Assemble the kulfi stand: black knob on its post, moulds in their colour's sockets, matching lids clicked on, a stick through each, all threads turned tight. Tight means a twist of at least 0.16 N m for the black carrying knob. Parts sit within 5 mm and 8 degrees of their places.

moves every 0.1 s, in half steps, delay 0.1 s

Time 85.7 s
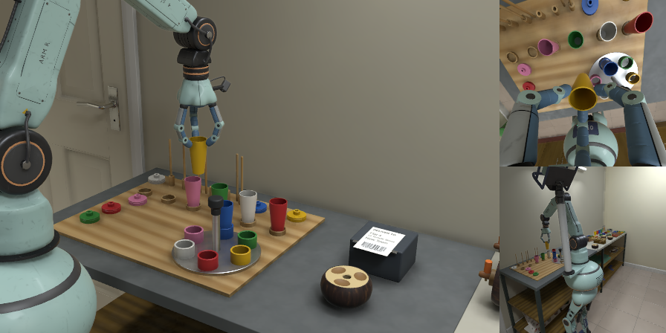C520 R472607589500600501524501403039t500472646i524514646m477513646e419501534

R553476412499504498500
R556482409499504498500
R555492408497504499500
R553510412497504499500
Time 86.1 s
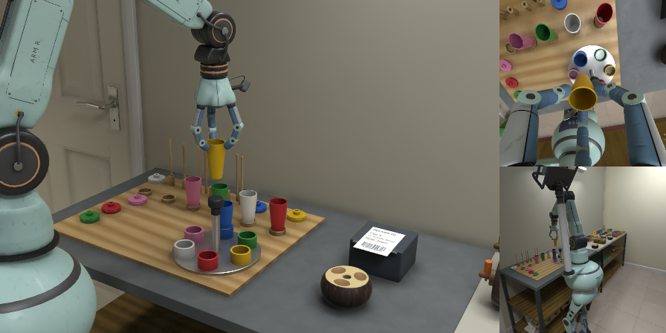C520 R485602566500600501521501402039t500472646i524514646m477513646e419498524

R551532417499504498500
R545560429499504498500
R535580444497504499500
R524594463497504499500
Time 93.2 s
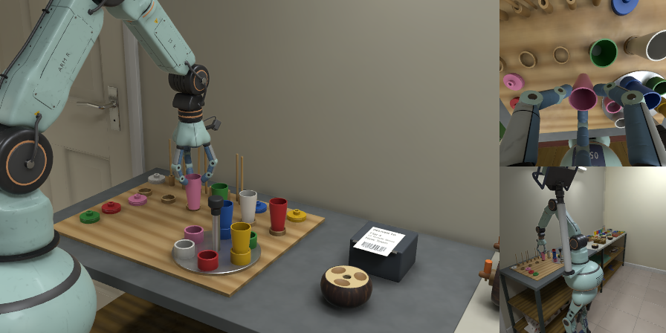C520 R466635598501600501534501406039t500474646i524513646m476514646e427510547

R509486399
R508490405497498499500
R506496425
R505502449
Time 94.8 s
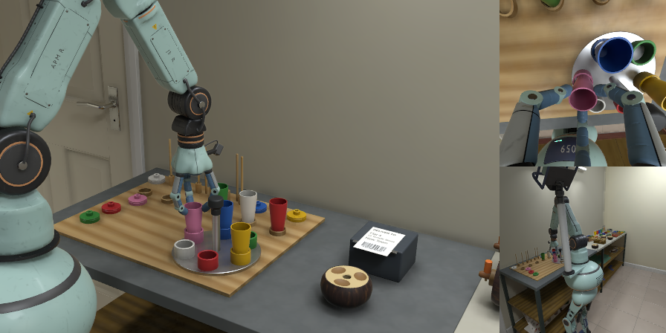C520 R468642572500600500535500406039t500474646i523514646m475514646e429507539

Rt500499500i501501500m499500500
Rt500497500i502502500m497501500
Rt500495500i504502500m495502500
Rt500491500i507504500m493504500
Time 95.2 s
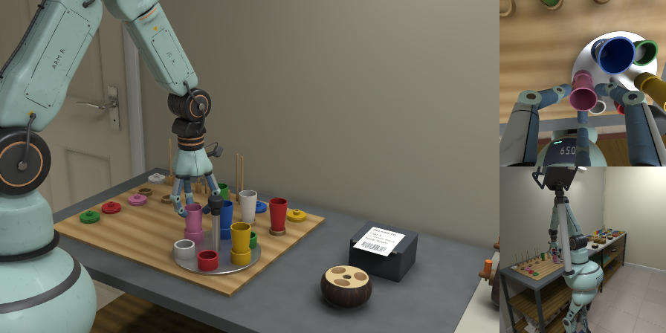C520 R468643572500600500535500406044t500471646i525515646m473515647e430508540

Rt500494500i505503500m496503500
hold
Ri501500500
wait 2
R500480500500498500500
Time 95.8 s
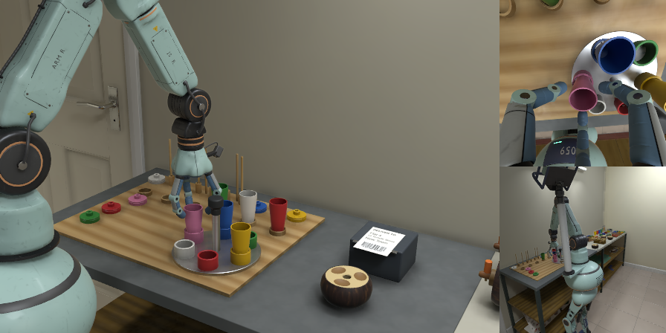C520 R468643572500600500535500406056t500464646i531518647m468518647e430508540

R502462506500496500500
R511462531500486500500
R520468561500476500500
R526480578500472500500
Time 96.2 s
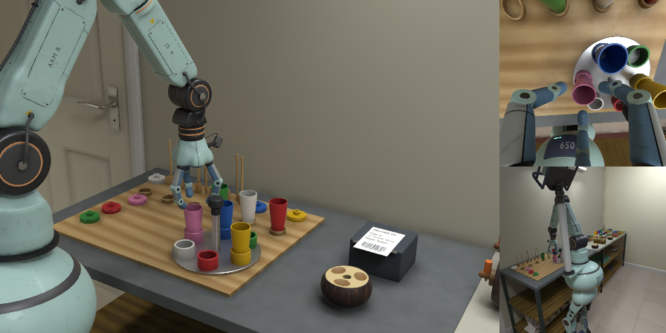C520 R469636577500600500542500409056t500464646i531518647m468518647e428507540

R530486583500470500500
R531490585501468502500
R530494583501468502500
R528500582500470500500
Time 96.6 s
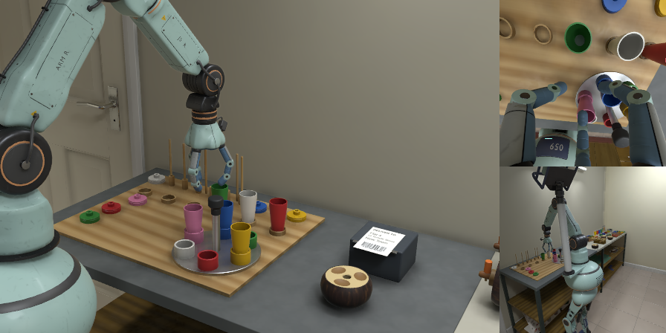C520 R476633595500600500562500422056t500464646i531518647m468518647e432513548

R526508578502472499500
R521518555502476499500
R513526532502482499500
R506518513
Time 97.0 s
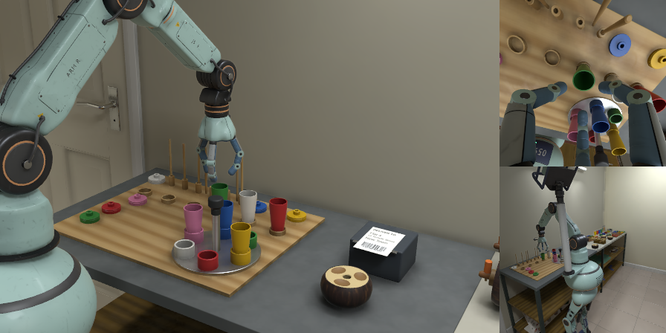C520 R481636609500600499576500435056t500464646i531518647m468518647e436521556

hold
hold
hold
R500514500
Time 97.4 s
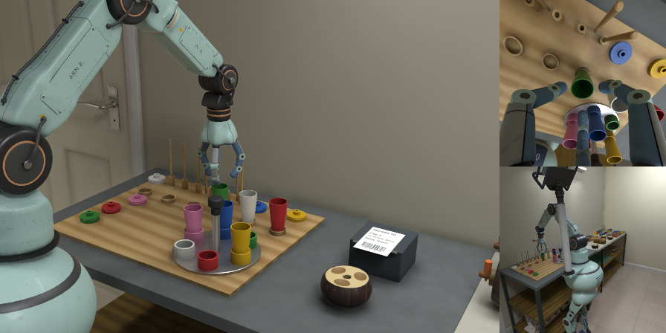C520 R482637610500600500578500437056t500464646i531518647m468518647e436522557

R500528500
R500532500
R500528500t500505500i495497500m505497500
R500522500t500512500i490494500m510494500
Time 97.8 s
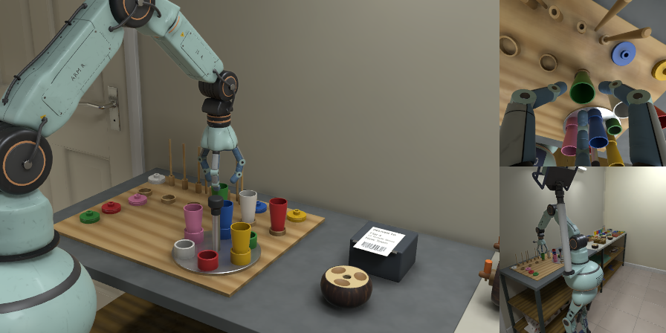C520 R482643610500600500577500437056t500465646i531518647m469518647e438525559

R500516500t500511500i490494500m510494500
R500508500t500501499i497499499m503499499
Rt500504498i493496497m507496497
Rt500508497i488493495m512493495
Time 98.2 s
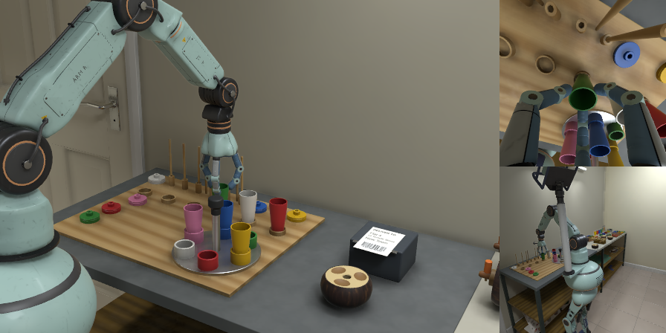C520 R482645610500600500577500437041t500472646i525514647m475515647e439525559

Rt500510496i487493494m514492494
Ri487493495
Rt500509497m513493495
R500496500
R500480500500498500500
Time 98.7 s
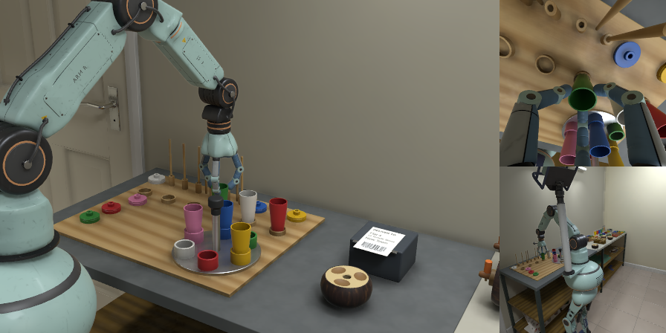C520 R482645610500600500577500437039t500473646i524513646m476514646e439525559

R501458497500496500500
R505434485500490500500
R510418472500486500500
R517420453500484500500
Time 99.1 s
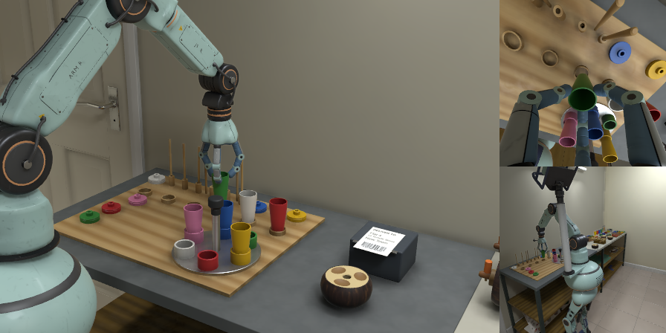C520 R483632607500600500582500442039t500473646i524513646m476514646e435518553

R527432438500482500500
R531444426498482501500
R533456417498482501500
R535470414499482498500
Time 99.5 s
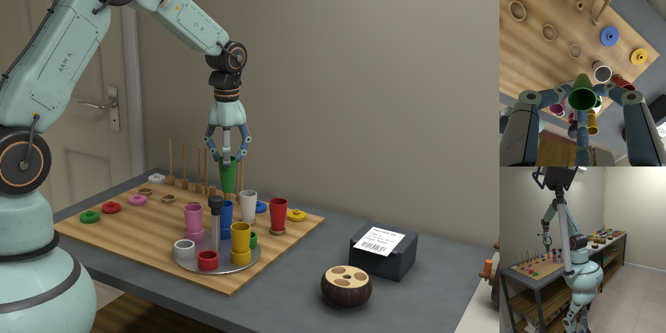C520 R489619592500600501589500454039t500473646i524513646m476514646e433510542

R538480411499482498500
R537498410498482501500
R536518415498482501500
R529548434499482498500
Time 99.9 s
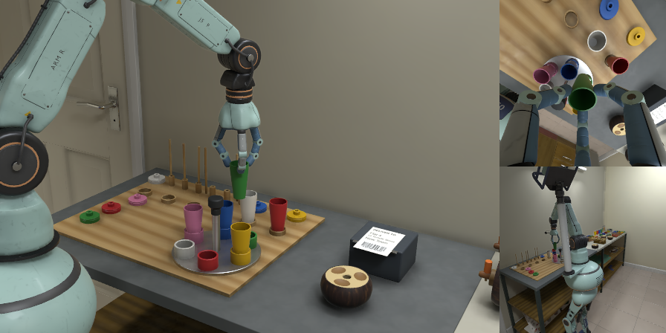C520 R497618572499600501594501467039t500473646i524513646m476514646e435507533

R520568454499484498500
R511564476497486499500
R505550492499490498500
R499526498
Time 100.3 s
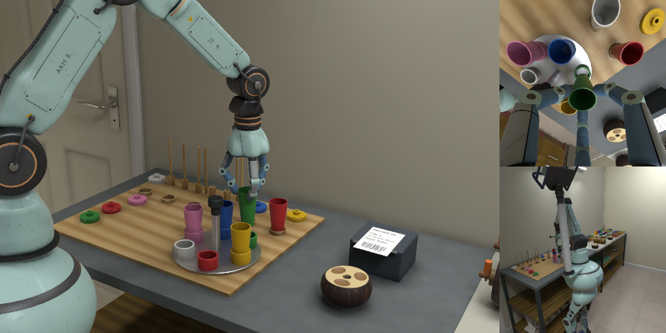C520 R500632566500600500597500477039t500473646i524513646m476514646e441511534

R499508498
R500500500500500500500
hold
R501502502
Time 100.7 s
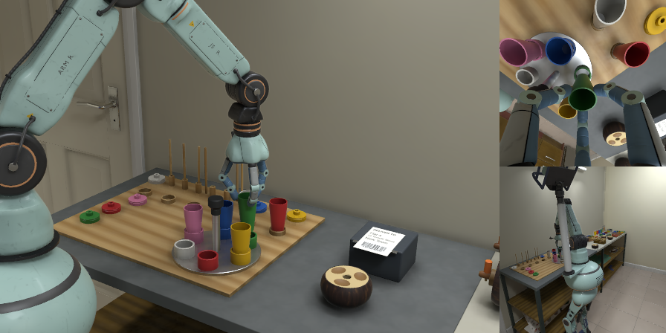C520 R500633565500600500597500477039t500473646i524513646m476514646e441512534

R501518502i488493495m512492495
R499536503
R498540501
R500534500
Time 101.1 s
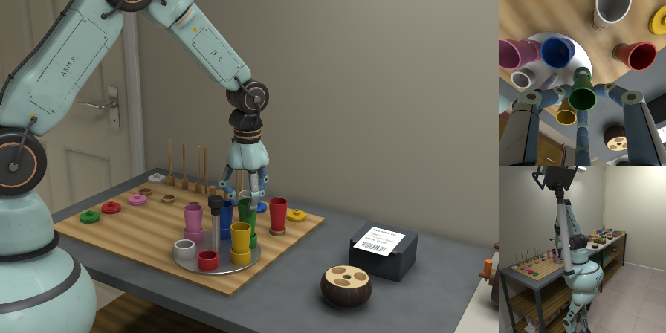C520 R500639566500600500597500477039t500473646i524513646m475513646e444514536

R500526500
R500520500t500507498i491495497m510494497
Rt500502499i497498499m503498499
Rt500499500i501501500m499501500
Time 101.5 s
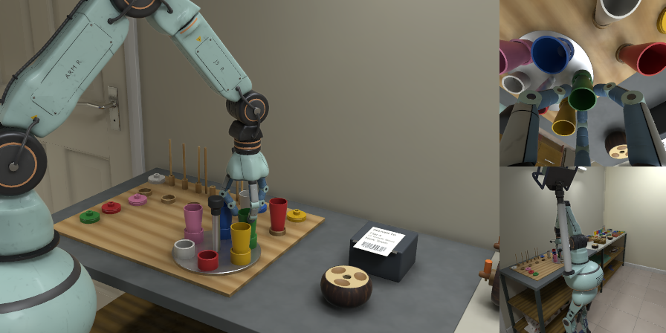C520 R500643566500600500597500477040t500472646i524513646m475513646e446516537

Rt500497500i503502500m497502500
Rt500495500i504502500m496502500
Rt500493500i506504500m495503500
Rt500495500
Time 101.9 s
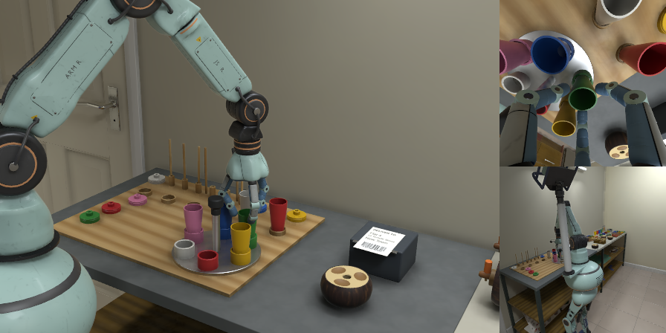C520 R500643566500600500597500477050t500467646i528516646m471516646e446516537

Rm498502500
hold
hold
R500482500
R500462507
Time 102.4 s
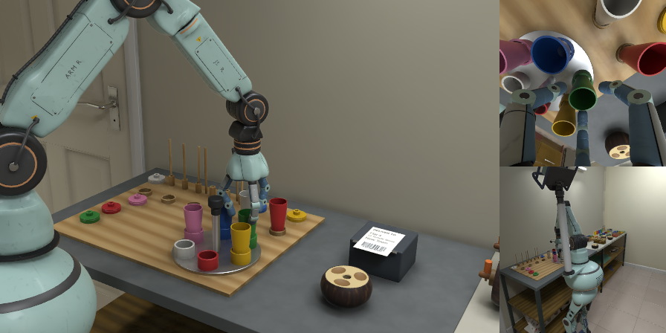C520 R500643566500600500597500477056t500464646i531518646m469518646e446516537

R499458536500498500500
R499466569498496501500
R500478588498494501500
R501486594500494500500
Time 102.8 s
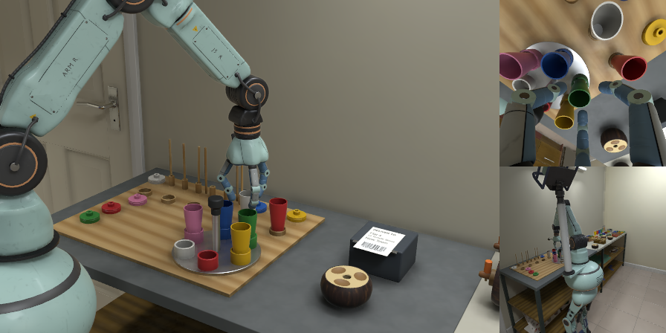C520 R500634576500600499598500479056t500464646i531518646m469518646e443516541

R500496593501494502500
R498504587
R501516561502496499500
R501524535
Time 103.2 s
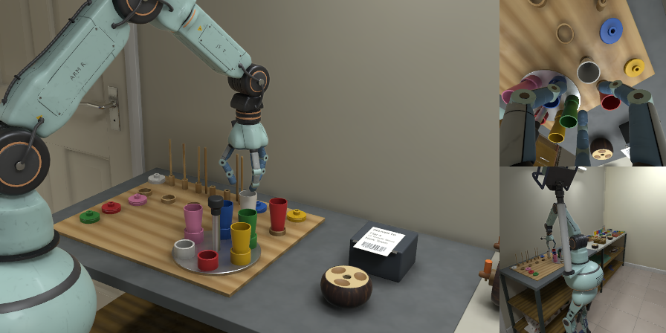C520 R500634595499600499599500483056t500464646i531518646m469518646e444523550

R500518514
hold
hold
hold
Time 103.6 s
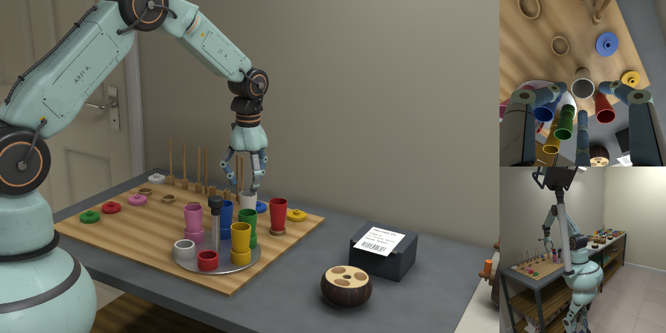C520 R500637598500600500599500484056t500464646i531518646m469518646e445524551

R501514502
R501528502
R501532502
R500526500t500505500i495497500m505497500
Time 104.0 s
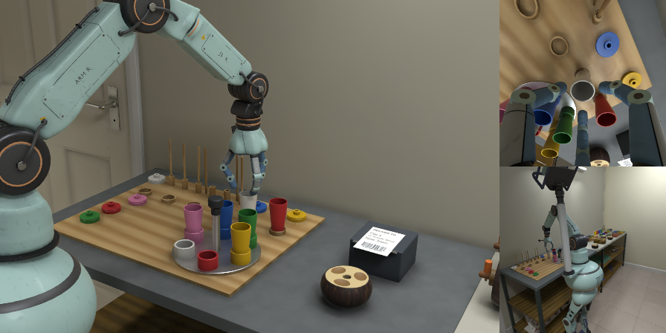C520 R500640598500600500599500484056t500464646i531518646m469518646e446526552

R500522500t500511500i490494500m510494500
R500516500t500511500i490494500m510494500
R500508500t500501500i499499500m502499500
Rt500503498i495497497m506497497
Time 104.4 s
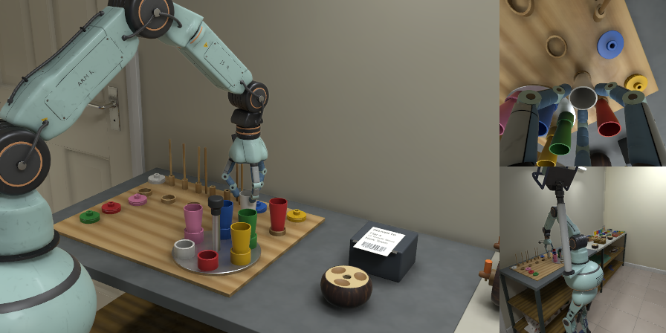C520 R500645598500600500599500484041t500472647i525514647m475514647e448528553

Rt500507497i489494495m511494495
Rt500510496i487493494m513493494
Ri488493495m512493495
Rt500509497
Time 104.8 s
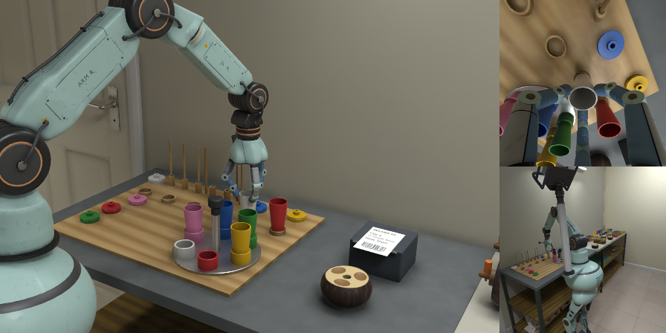C520 R500645598500600500599500484039t500473646i524514645m477513646e448528554

R500496500
R500474500
R499448498
R491420489
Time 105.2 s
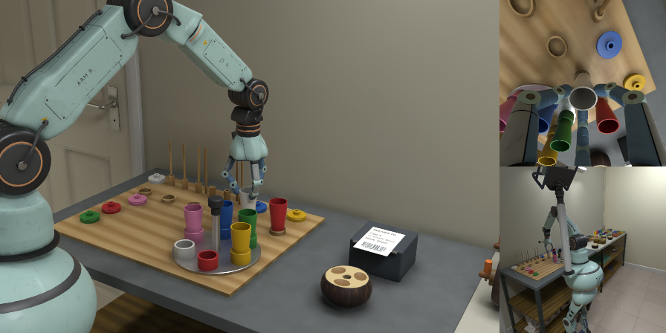C520 R500640598500600500599500484039t500473646i524514645m477513646e446525552

R482404476
R469404458
R455418445
R446434435
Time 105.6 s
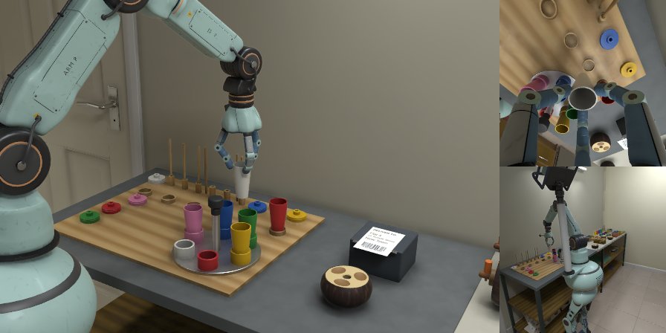C520 R494620590501600501599499484039t500473646i524514645m477513646e435511542

R440446425
R437452420
R435456418
R434470416
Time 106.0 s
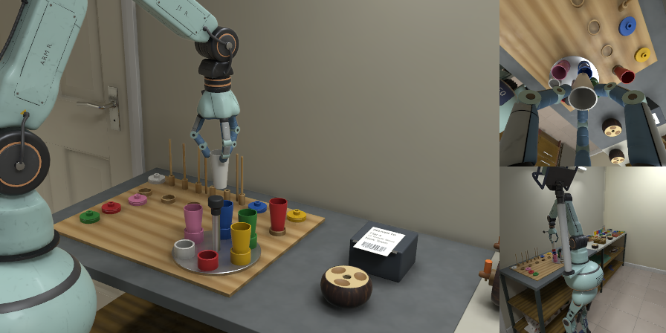C520 R482610576501600501599499484039t500473646i524514645m477513646e424502532

R434490416
R441528423
R452562436
R469588458
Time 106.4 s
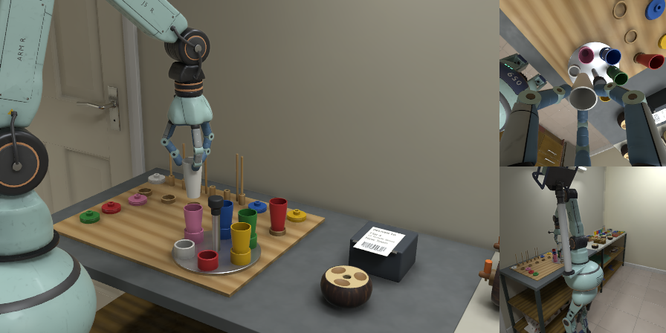C520 R467613557500600501599500484039t500473646i524514645m477513646e410495519

R482598476
R492584488
R497560495
R499532498
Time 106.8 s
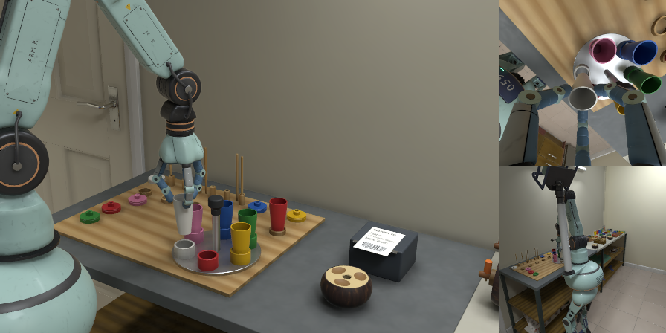C520 R464631553500600500599500484039t500473646i524514645m477513646e419499525

hold
hold
hold
R500518500
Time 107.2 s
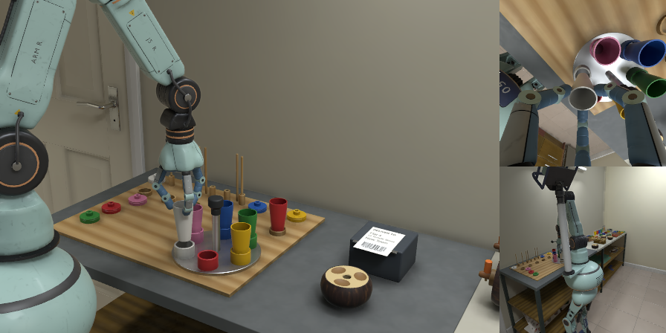C520 R464632553500600500599500484039t500473646i524514645m477513646e420499526

R500536500
R500540500
R500536500
R500526500
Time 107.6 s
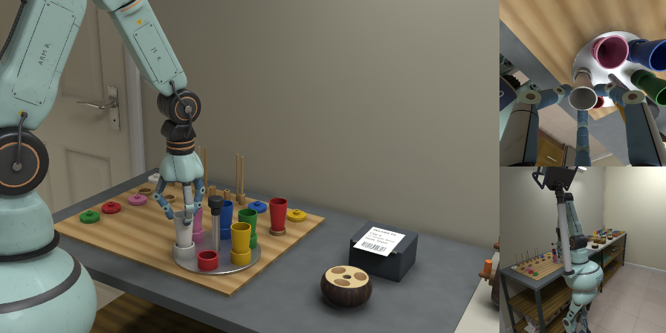C520 R464641553500600500599500484039t500473646i524514645m477513646e426502530

R500518500t500507498i491495497m508494497
Rt500502499i497498499m503498499
R500502500t500499500i501501500m499501500
Rt500497500i503502500m498502500
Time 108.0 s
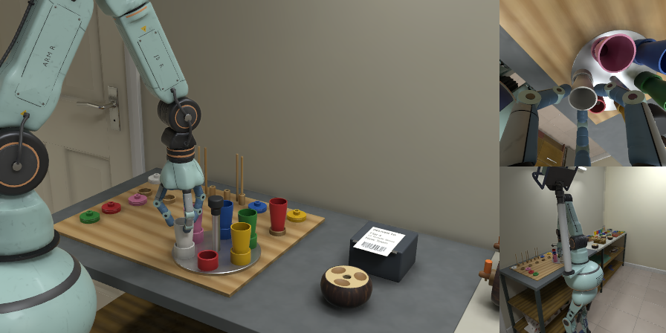C520 R464643553500600500599500484041t500471646i525514646m475514646e428503531

Rt500495500i504502500m496503500
Rt500494500i505503500m494504500
Ri504502501
Rt500498501
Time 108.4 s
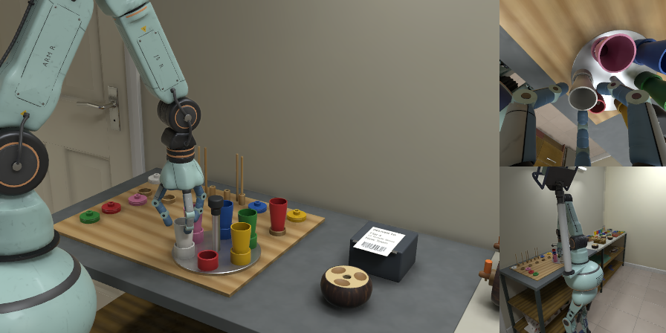C520 R464643553500600500599500484053t500465646i530517646m470517646e428503531

Rt500499501
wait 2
R500478500
R503450501i500501500
R512426507
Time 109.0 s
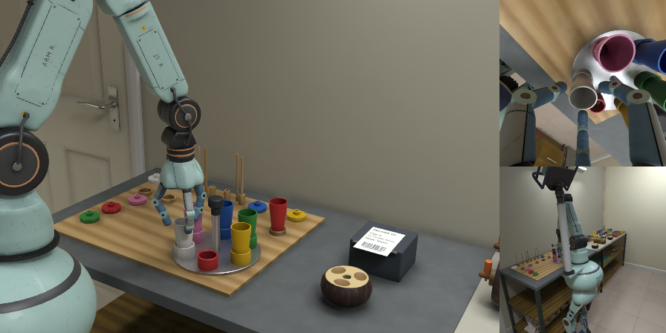C520 R464639553500600500599500484056t500464647i531517647m469518646e424501528

R527416516
R551432531
R572456546
R585484555
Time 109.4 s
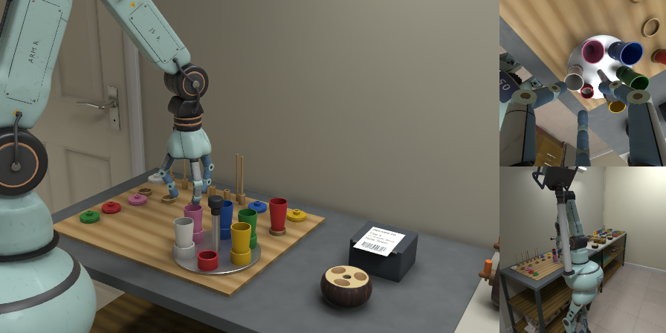C520 R470625557500600500599500484056t500464647i531518647m469518646e419499525

R589506554
R589520554
R587526554
R586530552
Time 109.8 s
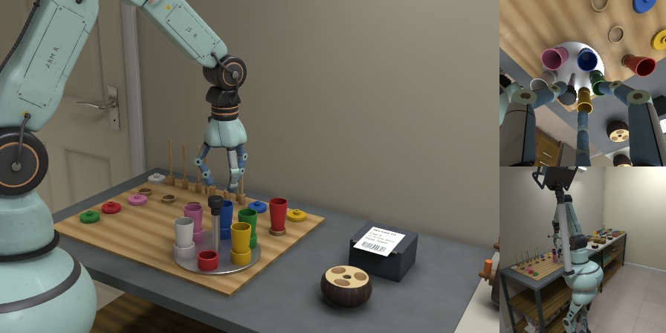C520 R492626570499600500599501484056t500464647i531518647m469518646e436509535

R586532552
R585534555
R580534551
R563532538
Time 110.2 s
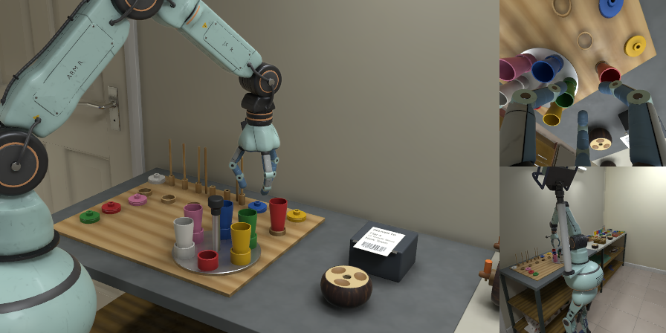C520 R511633581499600500599501484056t500464647i531518647m469518646e450523544

R541526526
R520516513
hold
R500500500
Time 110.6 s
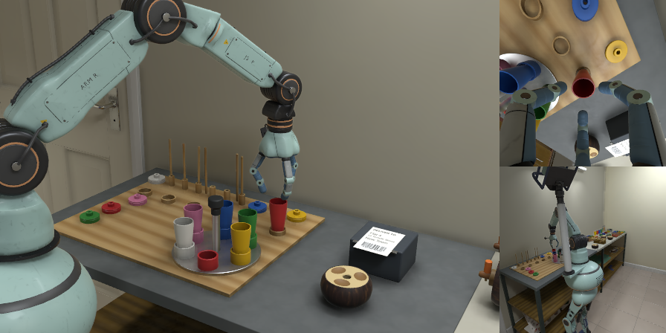C520 R518637586500600500599500484056t500464647i531518647m469518646e455530546

hold
R500502500
R501516502
R501528502
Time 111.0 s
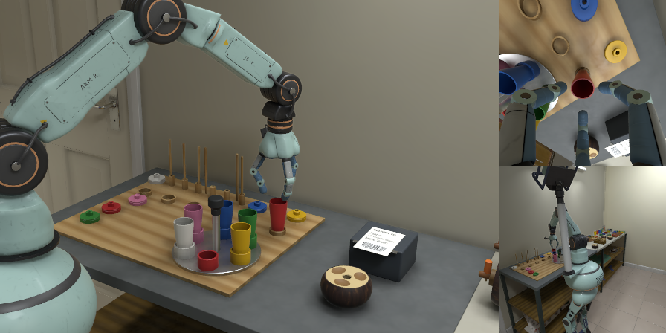C520 R518639586500600500599500484056t500464647i531518647m469518646e455530546

R501530502
R498528501t500506500i495497500m504497501
R498522501t500512500i490494500m509494501
R500516500t500512500i490494500m510494500
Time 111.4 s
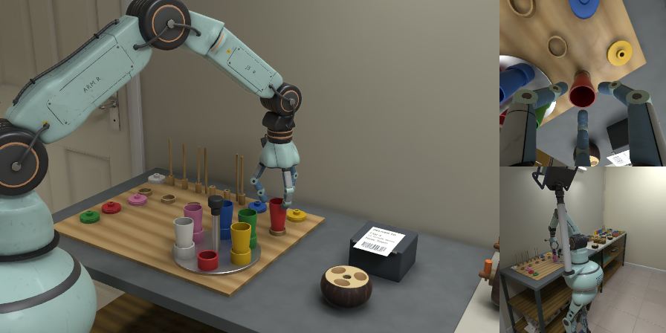C520 R518645586500600500599500484046t500470647i527516647m472516647e457533548

Rt500502499i498498499m503498499
Rt500505498i494496497m507496497
Rt500509496i488493495m512493495
Rt500511495i486492494m514492494
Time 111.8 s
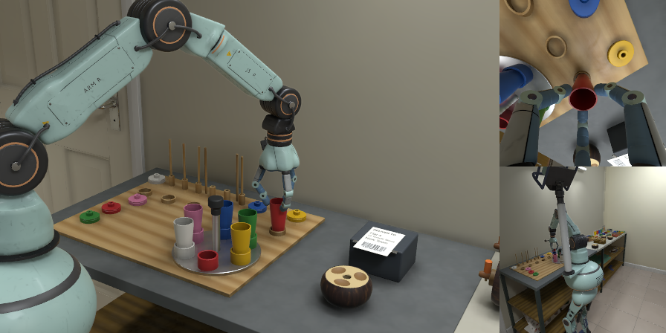C520 R518645586500600500599500484039t500474646i524514646m475514646e457533548

R500502500t500510496
hold
R500498500m513492495
R500478500i487493495
R498454497
R490430488
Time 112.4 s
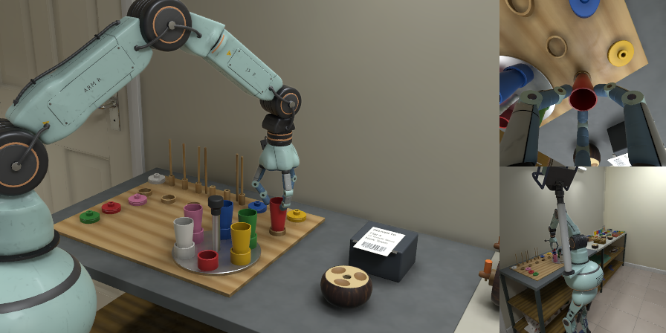C520 R518642586500600500599500484039t500474646i524514646m476514646e455531547

R478416476500502500500
R466416462
R457422452
R452432443498502501500
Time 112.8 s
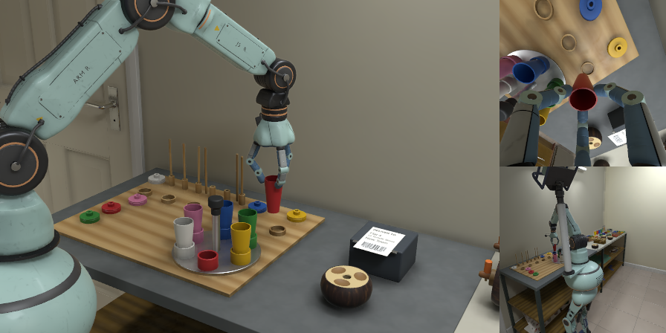C520 R514627582501600500599500483039t500474646i524514646m475514646e448521542

R446440437
R442446435498502501500
R440450432
R437458428499502503500
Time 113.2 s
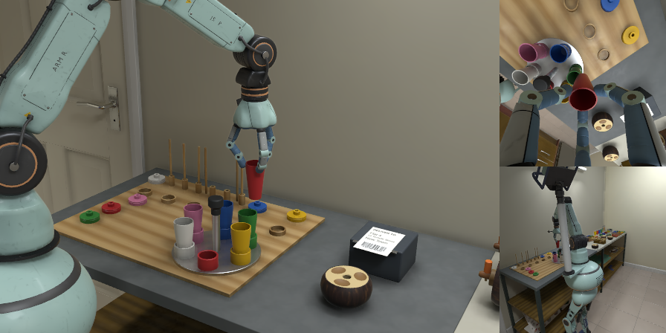C520 R501612567501600500598499482039t500474646i523514646m475514646e431504529

R437468428499504503500
R436488427
R439512427498502501500
R448546438
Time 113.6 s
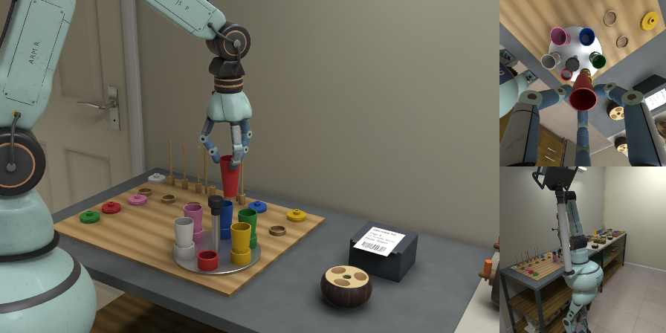C520 R487607551500600500598500480039t500474646i523514646m475514646e417497520

R460572452498502501500
R474588471498504501500
R488592484
R495576492
